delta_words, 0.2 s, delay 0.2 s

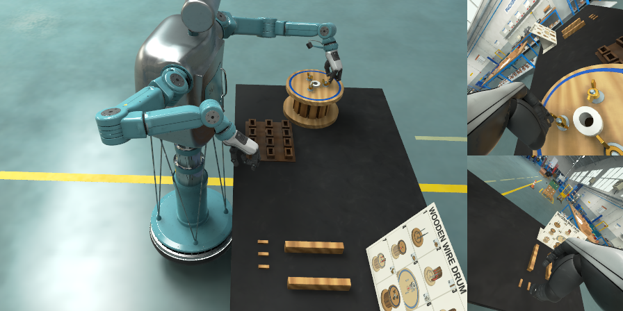R 60 994 988, 0 100 0, 96 0 -28, 26, tips 16 18 124, 15 75 125, 6 43 74. L 464 1131 1663, 0 100 0, -47 0 88, 0, tips 21 -44 80, 18 -44 123, 6 -43 74. Base. Camera 2157, 2 69 72, 100 -2 0

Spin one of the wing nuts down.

R right 0 close 1t500500500i500500500m500500500 L left 33 near 7 tipaway 0t500499500i499494502m500500500 B500500500
